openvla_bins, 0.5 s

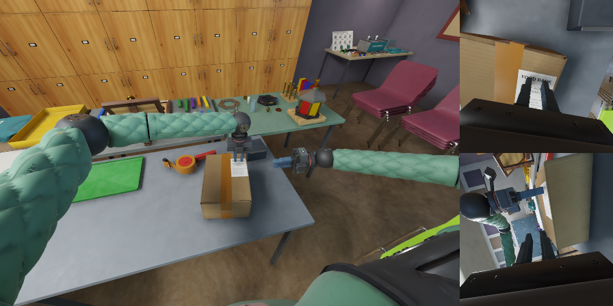R 200 46 749, -99 12 9, 15 72 67, 16. L 42 30 842, 0 73 68, 100 -2 1, 20. Base. Camera 750, 0 -73 -68

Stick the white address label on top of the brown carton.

128 128 127 128 128 128 37 129 155 89 128 128 128 46 128 128 128
